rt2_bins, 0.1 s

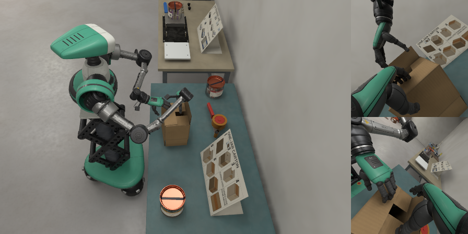R 493 -150 1076, 2 1 -100, 1 100 1, 96, tips 17 -11 123, 21 105 125, 5 105 126, -13 107 122, -28 104 102. L 396 -132 990, 41 -9 -91, -89 18 -42, 68, tips 15 -6 124, 21 -88 125, 4 -90 125, -13 -88 122, -28 -90 109. Base. Camera 280 -1173 2209, 12 63 -77, 99 -14 4

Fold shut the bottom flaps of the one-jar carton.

0 139 128 132 127 118 128 0 128 127 128 128 128 128 128 128 128 128 128 128 128 128 128 128 128 128 128 128 128 77 128 128 128 128 128 128 128 128 128 128 128 128 128 128 128 128 128 128
